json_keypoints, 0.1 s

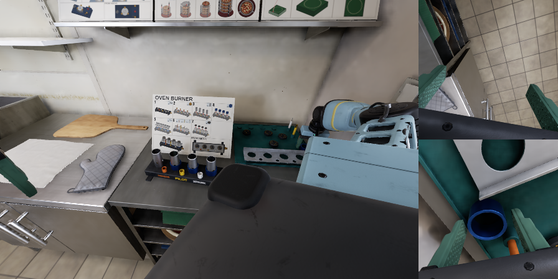R 63 -875 35, 6 -16 -99, 94 34 0, 62. L 431 31 340, 0 0 -100, 0 100 0, 110. Base. Head -55 36. Camera 120 -72 536, 46 -66 -59, -82 -57 0
{"right": {"points": [56.1, -855.8, 153.5, 24.0, -888.8, 35.3, 101.5, -861.1, 35.2]}, "left": {"points": [430.9, 31.1, 460.3, 431.2, 96.0, 340.3, 431.2, -34.0, 340.4]}, "base": [0.0, 0.0, 0.000], "head": [-0.960, 0.629]}

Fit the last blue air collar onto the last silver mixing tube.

{"right": {"points": [56.3, -855.8, 147.6, 24.2, -888.9, 29.4, 101.6, -861.2, 29.3]}, "left": {"points": [430.9, 31.2, 460.3, 431.1, 96.2, 340.3, 431.2, -33.8, 340.4]}, "base": [0.0, -0.1, 0.000], "head": [-0.958, 0.629]}
